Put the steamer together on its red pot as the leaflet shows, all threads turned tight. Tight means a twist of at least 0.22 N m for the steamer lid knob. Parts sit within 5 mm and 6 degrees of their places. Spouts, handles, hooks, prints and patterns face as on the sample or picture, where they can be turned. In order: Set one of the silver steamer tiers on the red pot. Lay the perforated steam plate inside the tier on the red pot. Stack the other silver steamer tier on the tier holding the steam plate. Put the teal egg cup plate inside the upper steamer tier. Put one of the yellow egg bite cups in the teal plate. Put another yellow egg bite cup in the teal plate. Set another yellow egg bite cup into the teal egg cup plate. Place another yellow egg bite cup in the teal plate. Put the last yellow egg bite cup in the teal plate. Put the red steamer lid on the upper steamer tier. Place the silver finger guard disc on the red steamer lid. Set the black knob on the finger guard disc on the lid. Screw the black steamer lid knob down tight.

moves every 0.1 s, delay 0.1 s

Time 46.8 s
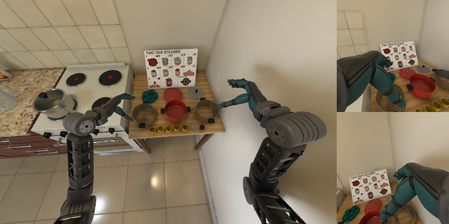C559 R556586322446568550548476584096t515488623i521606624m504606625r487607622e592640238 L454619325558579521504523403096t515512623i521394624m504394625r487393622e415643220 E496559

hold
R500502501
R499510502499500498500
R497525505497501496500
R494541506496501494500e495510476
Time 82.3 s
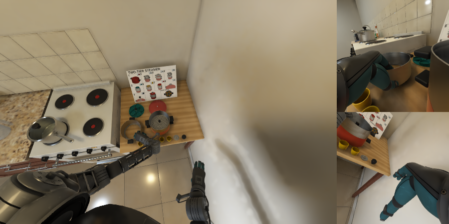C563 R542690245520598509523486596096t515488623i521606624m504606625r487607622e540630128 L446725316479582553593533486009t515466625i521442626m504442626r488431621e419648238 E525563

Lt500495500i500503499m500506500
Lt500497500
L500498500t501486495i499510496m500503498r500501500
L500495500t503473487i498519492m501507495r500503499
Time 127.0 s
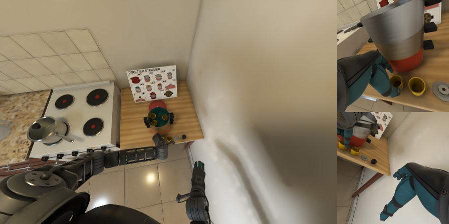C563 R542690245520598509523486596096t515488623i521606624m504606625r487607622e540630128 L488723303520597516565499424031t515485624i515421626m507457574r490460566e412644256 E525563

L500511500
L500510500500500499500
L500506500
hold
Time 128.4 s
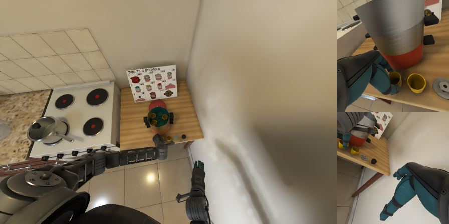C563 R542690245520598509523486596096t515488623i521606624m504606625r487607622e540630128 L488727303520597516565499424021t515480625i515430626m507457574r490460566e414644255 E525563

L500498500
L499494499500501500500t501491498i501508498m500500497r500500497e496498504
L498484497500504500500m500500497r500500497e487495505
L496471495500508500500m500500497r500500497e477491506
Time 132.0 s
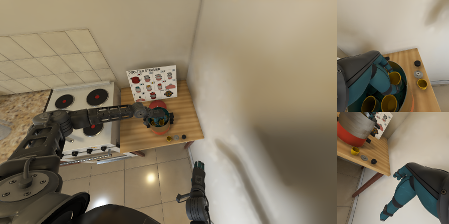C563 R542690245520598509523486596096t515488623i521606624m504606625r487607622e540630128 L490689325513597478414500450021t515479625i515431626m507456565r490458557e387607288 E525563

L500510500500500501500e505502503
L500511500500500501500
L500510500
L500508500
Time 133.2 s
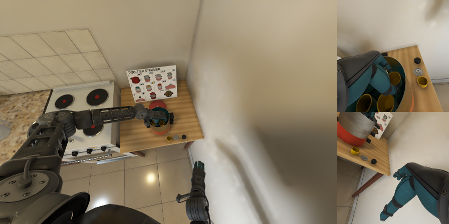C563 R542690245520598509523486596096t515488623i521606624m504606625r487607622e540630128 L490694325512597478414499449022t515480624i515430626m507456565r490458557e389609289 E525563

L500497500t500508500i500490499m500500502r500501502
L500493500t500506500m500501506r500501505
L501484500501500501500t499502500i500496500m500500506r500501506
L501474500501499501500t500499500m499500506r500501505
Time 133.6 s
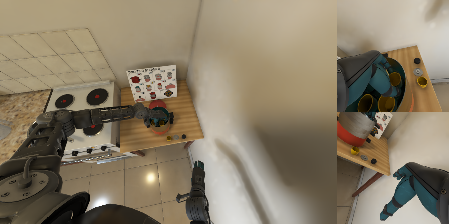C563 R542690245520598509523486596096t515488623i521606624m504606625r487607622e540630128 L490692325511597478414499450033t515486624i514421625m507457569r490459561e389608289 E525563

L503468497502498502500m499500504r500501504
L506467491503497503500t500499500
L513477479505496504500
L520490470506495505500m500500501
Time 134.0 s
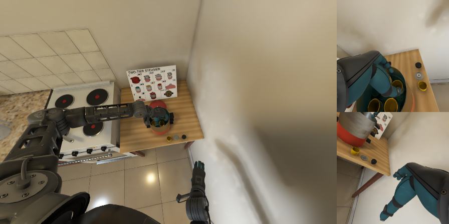C563 R542690245520598509523486596096t515488623i521606624m504606625r487607622e540630128 L491680323508598482415498447031t515485624i515421626m506457573r490460566e386604289 E525563

L525505463506494505500
L525517464507494506500
L520530471509493506500
L514540480510492507500
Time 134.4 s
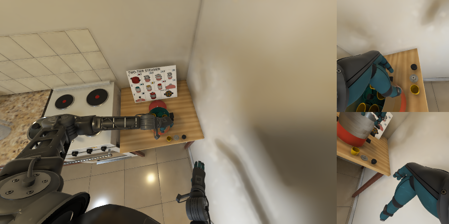C563 R542690245520598509523486596096t515488623i521606624m504606625r487607622e540630128 L501683309501600492421496439031t515485624i515421626m506457574r490460566e390612287 E525563

L507549489510492508500e525532485
L503554495510492509500e527529485
L501555499511492509500e528529482
L501554498510492508500e529528480
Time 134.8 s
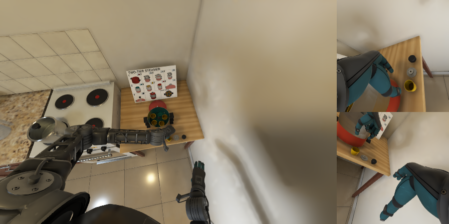C563 R542690245520598509523486596096t515488623i521606624m504606625r487607622e540630128 L503704305490599506429497430031t515485624i515421626m506457574r490460566e401626281 E525563

L501546498509493506500e526523482
L500535499507494505500e522516486
L500520499504497503500
L500507500
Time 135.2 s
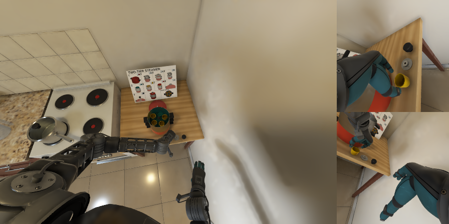C563 R542690245520598509523486596096t515488623i521606624m504606625r487607622e540630128 L503720305481597515436499423031t515485624i515421626m506457574r490460566e412636274 E525563

hold
hold
L500502500
L500504501
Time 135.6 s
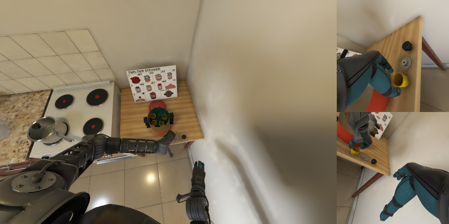C563 R542690245520598509523486596096t515488623i521606624m504606625r487607622e540630128 L503722305480597516436499423031t515485624i515421626m506457574r490460566e413636273 E525563

L500508501
L500510501501500500500
L500511500
L500510500
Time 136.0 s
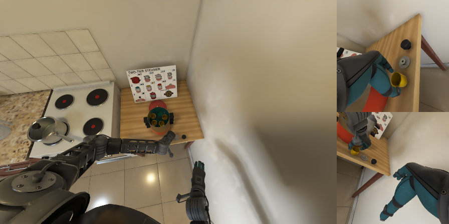C563 R542690245520598509523486596096t515488623i521606624m504606625r487607622e540630128 L503725305480597517436500423031t515485624i515421626m506457574r490460566e414637272 E525563

hold
L500502500
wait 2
Lt500495500i501506500
hold
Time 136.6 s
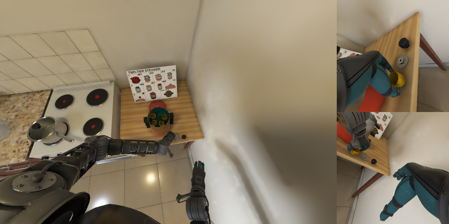C563 R542690245520598509523486596096t515488623i521606624m504606625r487607622e540630128 L503727305480597517436500423031t515485624i515421626m506457574r490460566e416638271 E525563

Li500506500
Lt500496500i500506500
Lt500496500i500506500
Li500507500
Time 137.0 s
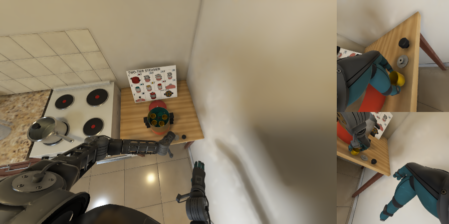C563 R542690245520598509523486596096t515488623i521606624m504606625r487607622e540630128 L503727305480597517436500423023t515480624i515428626m506457574r490460566e416638271 E525563

Li500505499
Lt500494499i500507498m500500497r500500498
L500498500r500500497
L500494501t501491498i501508498m500500497r500500497
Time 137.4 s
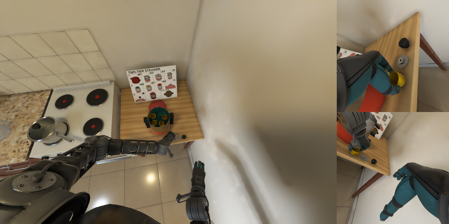C563 R542690245520598509523486596096t515488623i521606624m504606625r487607622e540630128 L503727305480597517436500423021t515479625i515431626m506457572r490460565e416638271 E525563

L501485502500501500500m500500497r500500497
L502474504500503500500t500491499m500500497r500500497
L504463506500504500500t500492499i501508499m500500497r500500497
L505454508500505500500m500500497r500499498e487485518
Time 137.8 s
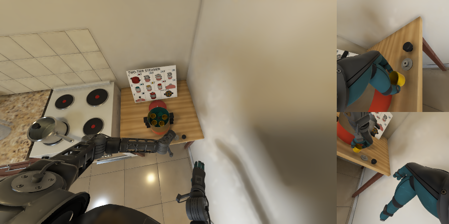C563 R542690245520598509523486596096t515488623i521606624m504606625r487607622e540630128 L504719306480597517434500425020t515479624i515431625m506456569r490460561e413636273 E525563

L506448509500507500500t500491498i501509498m500500497r500499498e488482521
L506446510500507500500e489481520
L506446510500507500500m500499498r500499499e491481519
L506446510500507500500
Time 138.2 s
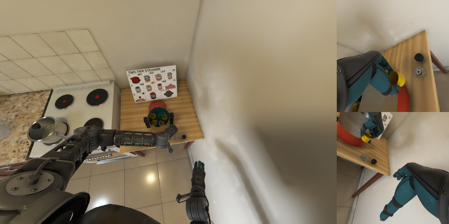C563 R542690245520598509523486596096t515488623i521606624m504606625r487607622e540630128 L506698310482597519428500431020t515479624i515431626m506456565r490459558e408630281 E525563

L503449513499508500500
L499453516499509500500r499499499
L492460522500511500500
L483469528500514500500
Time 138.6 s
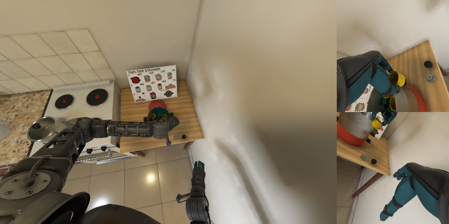C563 R542690245520598509523486596096t515488623i521606624m504606625r487607622e540630128 L507677316485597521419500441021t515479624i515431625m506455564r490458558e404621288 E525563

L475478535500517501500
L470483540500519501500
L469486541500519500500
L470490539499519499500
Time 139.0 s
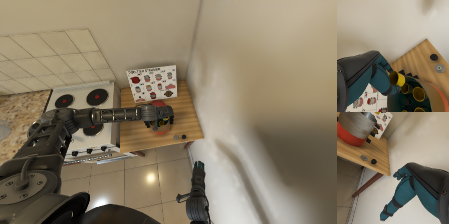C563 R542690245520598509523486596096t515488623i521606624m504606625r487607622e540630128 L496668331490596524407500463021t515479624i515431625m506455564r489458557e392608292 E525563

L474500534499519500500
L480514527500519500500
L487529519500518500500
L493542511500517500500
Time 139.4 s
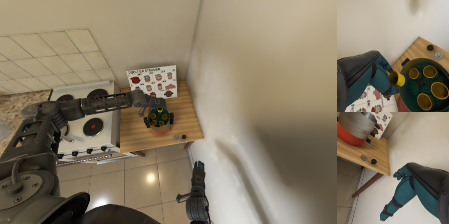C563 R542690245520598509523486596096t515488623i521606624m504606625r487607622e540630128 L487670344497597526401500489021t515479624i515431625m506455564r489458557e386598293 E525563

L498545506500515500500
L499540503500512500500
L499527502500508500500e511509502
L499513501
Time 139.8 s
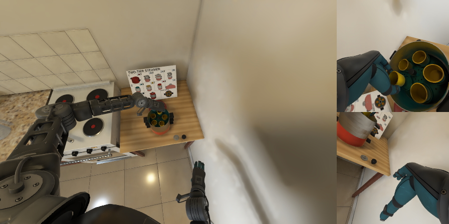C563 R542690245520598509523486596096t515488623i521606624m504606625r487607622e540630128 L486687347502597526400500508021t515479624i515431625m506455564r489458557e391603294 E525563

hold
hold
hold
L500502500
L500505500t502491499
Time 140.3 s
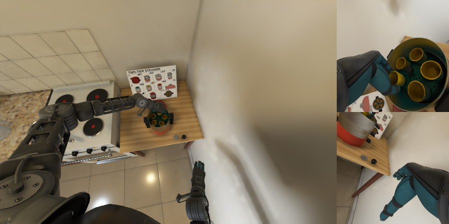C563 R542690245520598509523486596096t515488623i521606624m504606625r487607622e540630128 L486689347503597526400500510021t515479624i515431625m506455564r489458557e393604295 E525563

L500509500
L499511500499500499500
L500511500
L500509500
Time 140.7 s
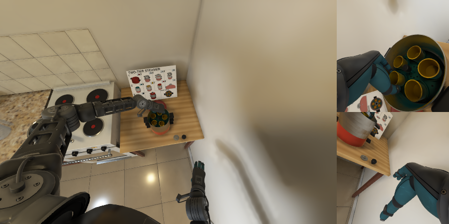C563 R542690245520598509523486596096t515488623i521606624m504606625r487607622e540630128 L485693347503597525400501510021t516479624i515431625m506455564r489458557e394605294 E525563

hold
L499502500t500491499
hold
hold
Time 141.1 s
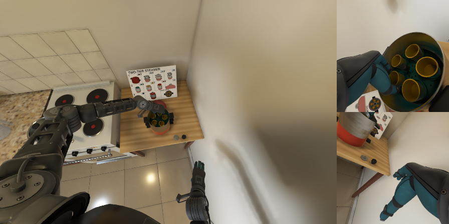C563 R542690245520598509523486596096t515488623i521606624m504606625r487607622e540630128 L486694347504597525400501510021t516479625i515431625m506455564r489458557e395607294 E525563

L500500500t500494499i501506499
L500499500t500498500i500502500
Lt500501500i500499500
L500497501t500503500i500497500
L500491501499499499500t500505500i500495500
L499484503498496499500t500507500i500492500m500501504r500501504
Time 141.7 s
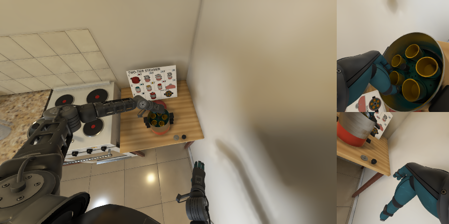C563 R542690245520598509523486596096t515488623i521606624m504606625r487607622e540630128 L485694347503597525400501510024t516481625i515429626m506455564r489458557e395606294 E525563

L498477505495491497500t500503500i500494500m500501507r501502506
L498472508493487495500m500501507r501502506
L497474510491485494500m500500505r500501505
L497480511491484494500m500500503r500500503
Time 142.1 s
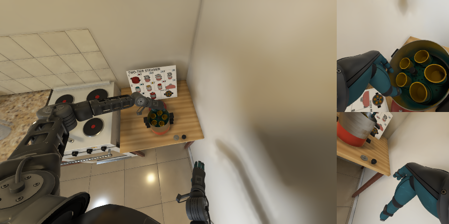C563 R542690245520598509523486596096t515488623i521606624m504606625r487607622e540630128 L485685349505598519400506498031t516485625i515422626m506457571r490460563e391603294 E525563

L497486510491485495500
L497490509492487496500m500500501
L498494506495492497500
hold
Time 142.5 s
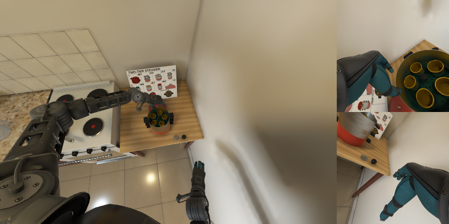C563 R542690245520598509523486596096t515488623i521606624m504606625r487607622e540630128 L484679352509599508404511476031t516485625i515422626m506457574r490460566e389601294 E525563

hold
hold
hold
Lt500502500i500496500
Lt499511501i499487501
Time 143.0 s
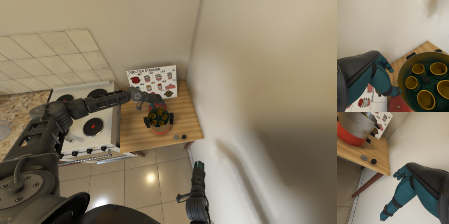C563 R542690245520598509523486596096t515488623i521606624m504606625r487607622e540630128 L484678353510599507404512473031t516485625i515422626m506457574r490460566e389601294 E525563

Lt499520500i500479500
Lt500523498i501479497
Lt500516497i501487497
hold
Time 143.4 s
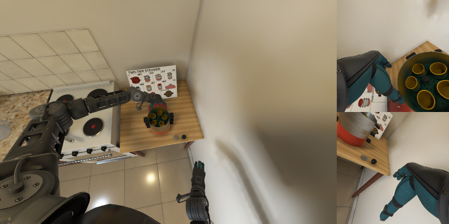C563 R542690245520598509523486596096t515488623i521606624m504606625r487607622e540630128 L484678353510599507404512473064t515507624i515399625m506457574r490460566e389601294 E525563

hold
hold
hold
hold
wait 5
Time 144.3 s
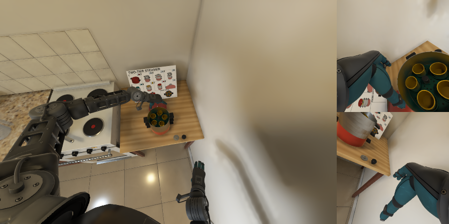C563 R542690245520598509523486596096t515488623i521606624m504606625r487607622e540630128 L484678353510599507404512473071t515512623i515395624m506457574r490460566e389601294 E525563

hold
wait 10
L500501502499498499500t501485501i500511501
L499502504498495499500t501483499
L498504507496492497500t500484495i500513499e501498502
